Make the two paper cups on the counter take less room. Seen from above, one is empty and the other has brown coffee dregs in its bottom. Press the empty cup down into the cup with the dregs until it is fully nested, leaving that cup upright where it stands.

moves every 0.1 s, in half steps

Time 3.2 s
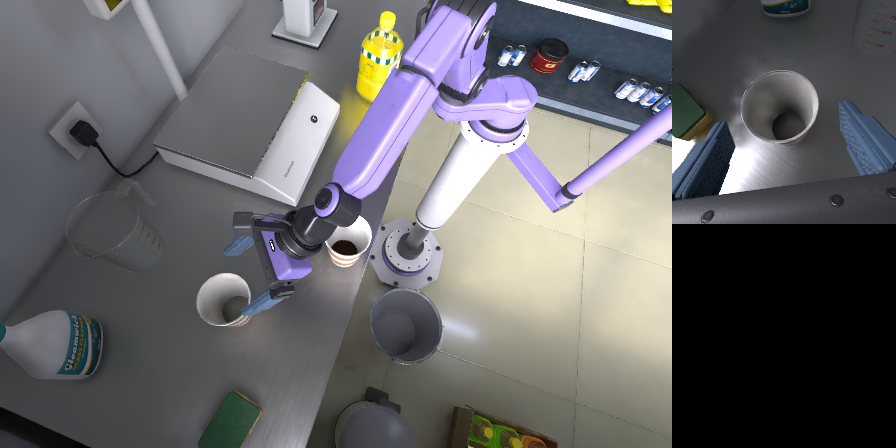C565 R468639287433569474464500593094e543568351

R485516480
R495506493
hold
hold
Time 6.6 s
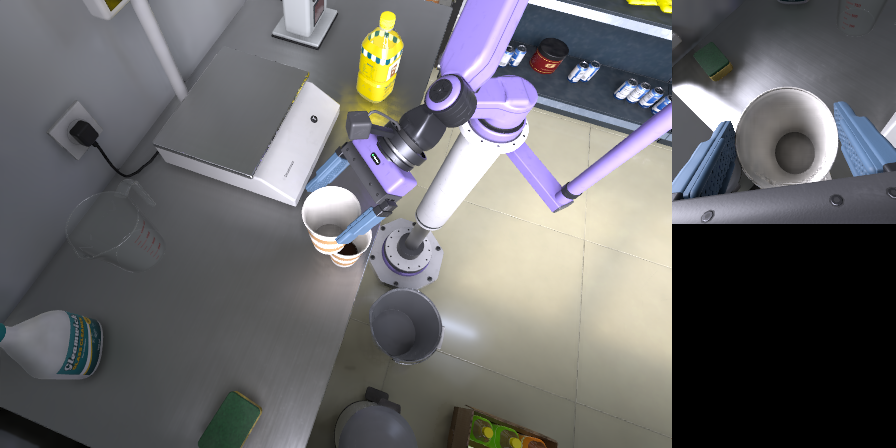C565 R505616309435568466453500588086e569551384

R548510527
R525508513
R508504503500498500500
hold
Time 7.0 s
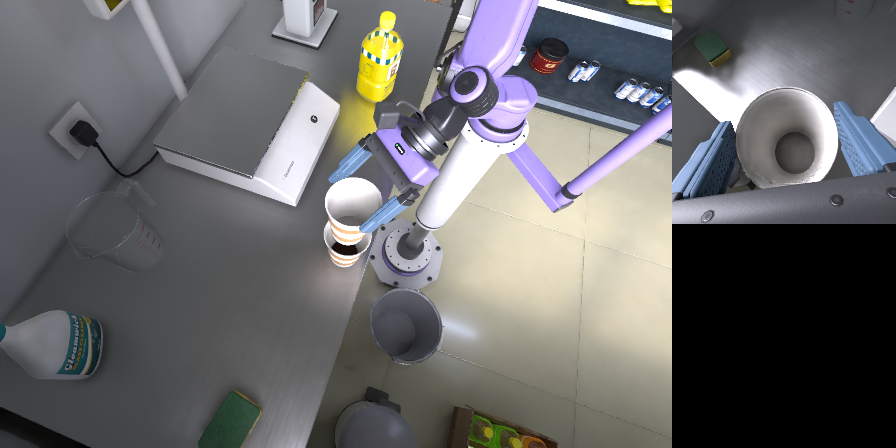C565 R512617313436568465453500588086e572550389

hold
R500524500
R500552500
R500572500
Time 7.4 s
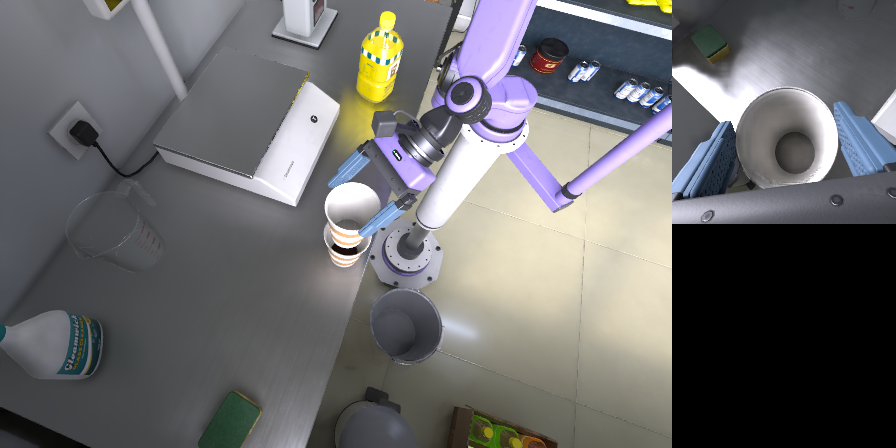C565 R512623313436568465453500588086e571550387

R502582499
R502574499
R501558502
R501542502
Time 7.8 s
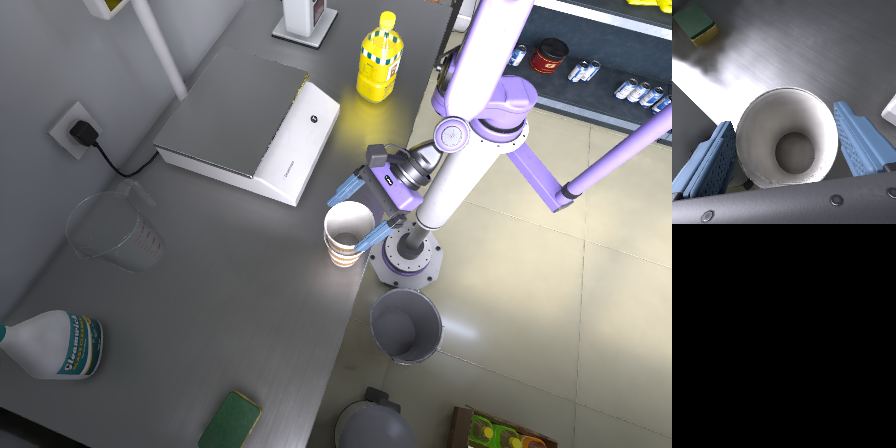C565 R512639313436568465452500588086e566552377

R500532500
R500516500
R500504500
hold
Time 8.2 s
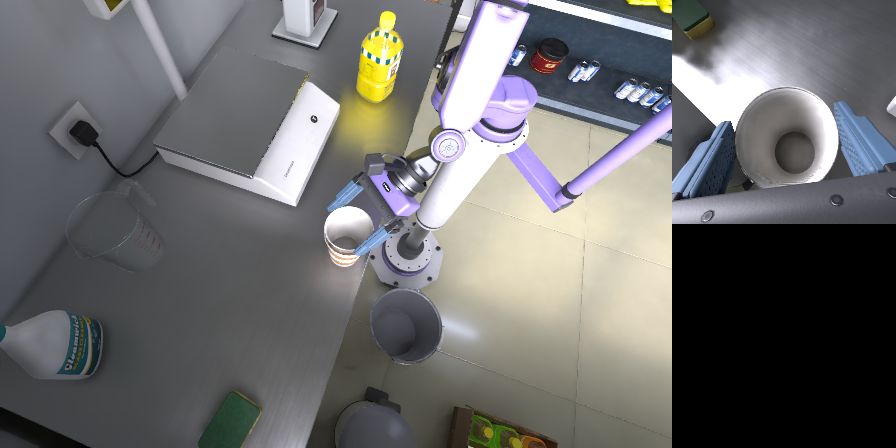C565 R512643313436568465452500588086e565553374

hold
R500500500500500500508
hold
hold
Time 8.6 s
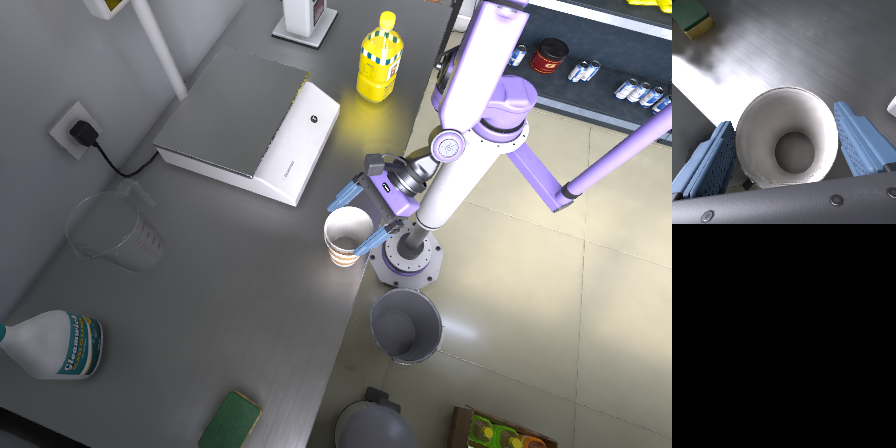C565 R512643313436568465452500588086e565553374

hold
hold
hold
R500494500
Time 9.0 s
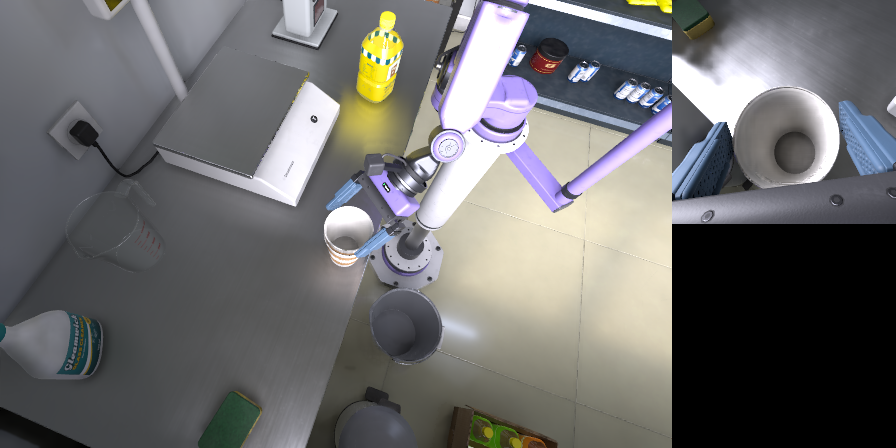C565 R512643313436568465452500588094e565553374

R500482500
R500476500
R500474500
R500480500
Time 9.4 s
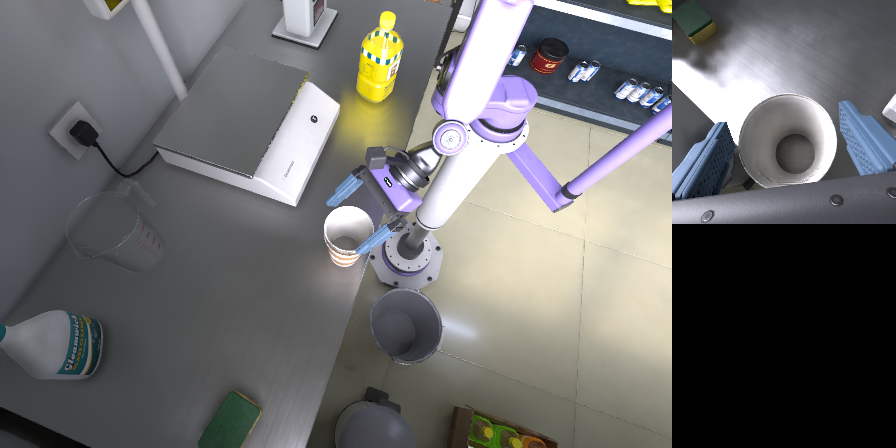C565 R512638313436568465452500588094e567552377

R500490500
hold
hold
R500500500500500500477
hold
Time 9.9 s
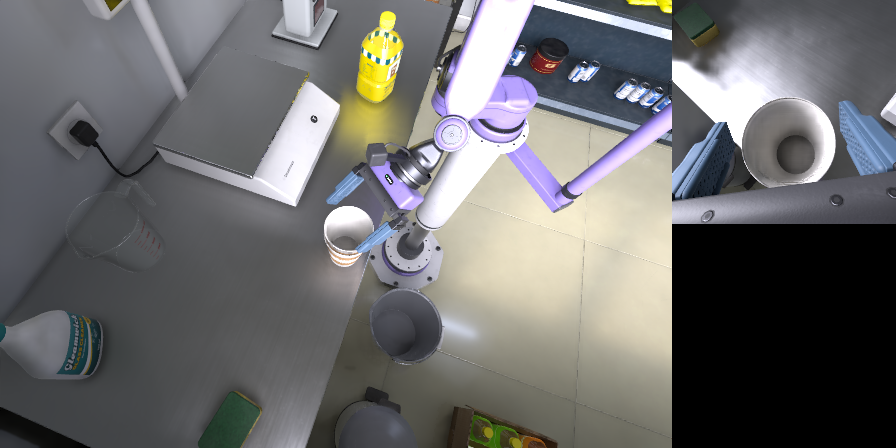C565 R512637313436568465452500588094e567551378

hold
hold
R500502500
R499510498
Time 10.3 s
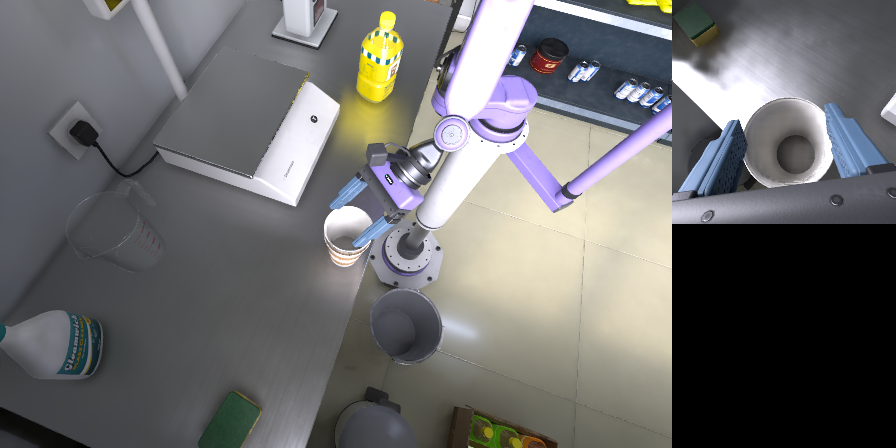C565 R512637313436568465452500588071e567551378

R499518498
R500518500
R500514500
R500518500
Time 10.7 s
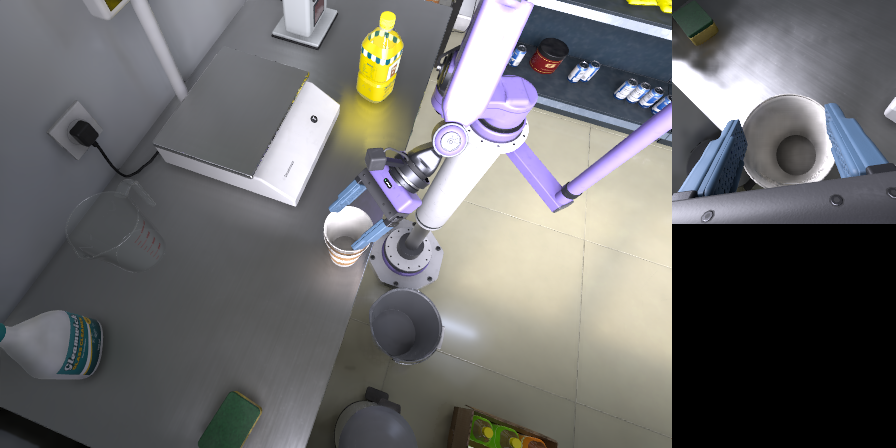C565 R512639312435568465452500588071e566552376

R500520500
R501520502
hold
hold
